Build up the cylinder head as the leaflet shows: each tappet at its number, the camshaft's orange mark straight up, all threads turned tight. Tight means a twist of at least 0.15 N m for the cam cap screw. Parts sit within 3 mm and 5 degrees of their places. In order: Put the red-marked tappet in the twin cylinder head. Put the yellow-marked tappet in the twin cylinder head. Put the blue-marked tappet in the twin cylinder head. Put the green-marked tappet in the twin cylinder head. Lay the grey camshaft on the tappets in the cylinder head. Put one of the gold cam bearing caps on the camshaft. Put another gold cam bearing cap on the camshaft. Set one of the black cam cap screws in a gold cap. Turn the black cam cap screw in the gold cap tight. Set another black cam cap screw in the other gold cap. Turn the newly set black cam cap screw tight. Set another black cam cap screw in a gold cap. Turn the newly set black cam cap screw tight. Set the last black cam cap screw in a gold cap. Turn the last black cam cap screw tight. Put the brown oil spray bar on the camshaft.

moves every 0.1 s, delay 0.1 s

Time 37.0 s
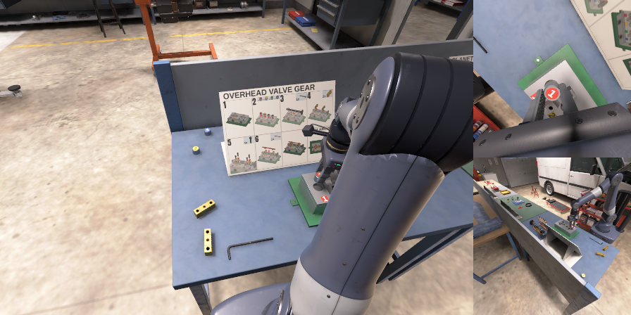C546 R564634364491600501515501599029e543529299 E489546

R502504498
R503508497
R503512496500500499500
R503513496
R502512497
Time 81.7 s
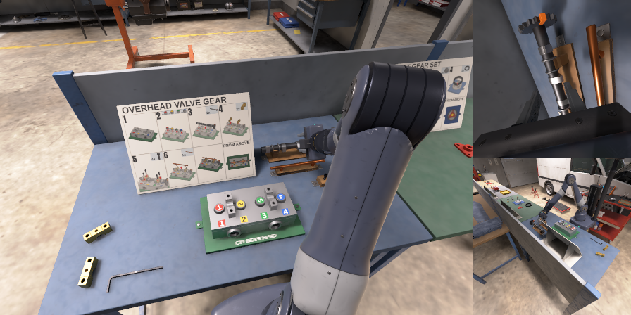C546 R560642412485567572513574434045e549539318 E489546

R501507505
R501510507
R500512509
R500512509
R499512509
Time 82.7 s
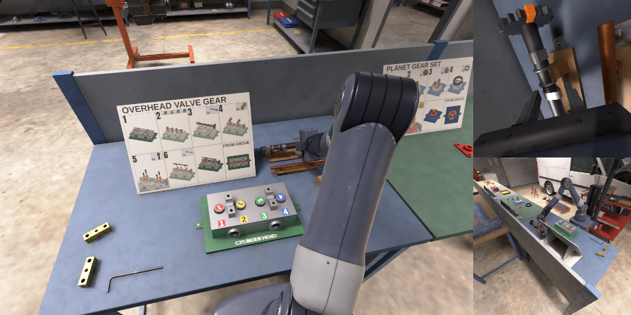C546 R560652419485568572513574434045e551547327 E489546

hold
R500500499
hold
R500499499500500500460
R500499499500500500460
R500499499500500500460
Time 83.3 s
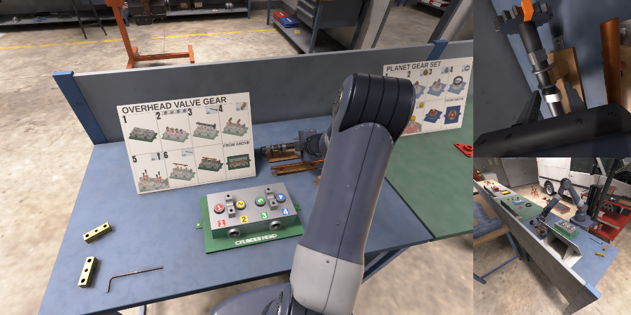C546 R560653420485567572513574434038e551548328 E489546

R500500500500500500466
hold
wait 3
R500497500
R500495500
R500489500
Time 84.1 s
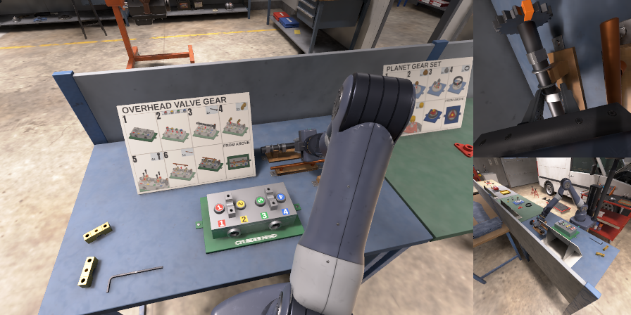C546 R560653420485568572513574434031e551548328 E489546

R500483500501500500500
R501477500
R501475500
R502473497501500500500
R503469492500500499500
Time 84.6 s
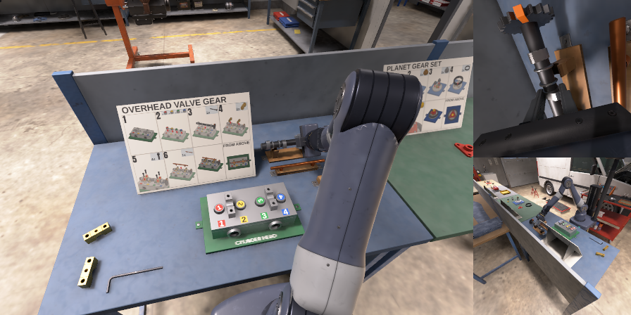C546 R560647420485569571514573433028e549545324 E489546

R503469485498500499500
R501470478495500499500
R496472470492500499500
R490472466490500498500
R482475461488499497500
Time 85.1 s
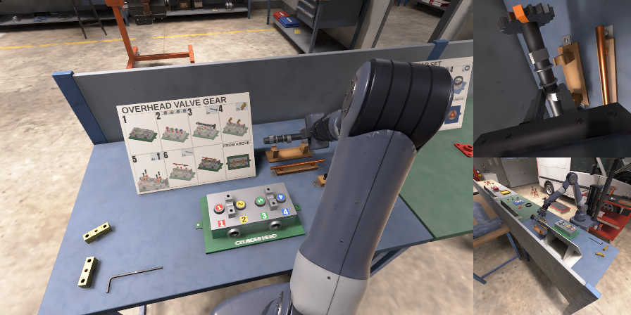C546 R560632408487577563515564425028e544533308 E489546

R477479460487499497500
R473483459485500497500
R471485458485500497500
R469489459485499497500
R468491459484499497500
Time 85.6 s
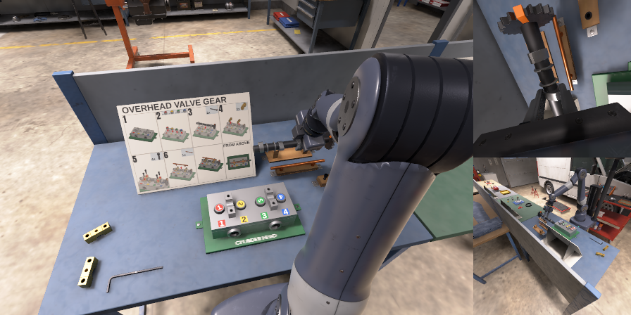C546 R547625387493592539518540410028e535527293 E489546

R468493459484499497500
R467495458484499497500
R468497458485500498500
R469499459486500498500
R470503459487499498500
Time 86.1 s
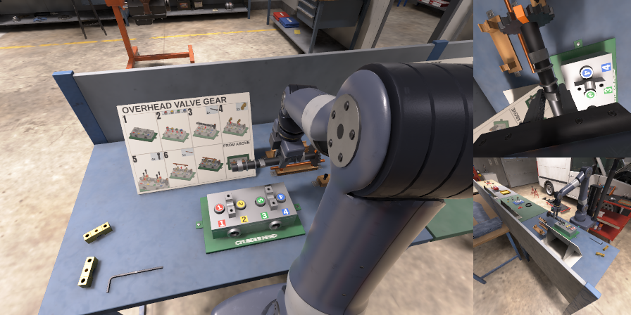C546 R532624368498599514520514403028e531525286 E489546

R473505461488499498500
R479507467490500499500
R485507475493500500500
R491506485496499500500
R496503492
